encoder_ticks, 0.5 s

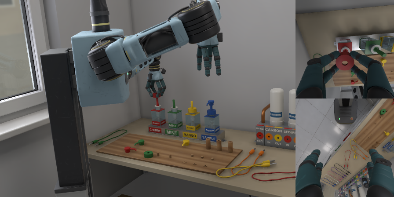R joints 109 21 -88 98 109 -96 -12, 411 -17 1257, 0 0 -100, 0 100 0, 112, tips 19 -66 131, 19 66 131, -19 66 131, -19 -66 131. L joints 1 52 44 64 35 -103 86, 283 703 1017, 0 0 -100, 71 -71 0, 22, tips 19 20 130, 19 -19 130, -19 -20 130, -19 20 131. Torso joints 858. Base. Camera 112 -1282 1482, 6 97 -24, 99 -8 -8
3290,2289,1050,3162,3289,950,1913,112,19,-66,131,19,66,131,-19,66,131,-19,-66,131,2060,2641,2543,2772,2448,878,3030,22,19,20,130,19,-19,130,-19,-20,130,-19,20,131,858,0,0,2048

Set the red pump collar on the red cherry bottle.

3290,2289,1050,3162,3289,950,1914,112,19,-66,131,19,66,131,-19,66,131,-19,-66,131,2170,2573,2609,2770,2271,835,3721,8,18,14,129,19,-8,126,-19,-9,126,-19,8,127,858,0,0,2048
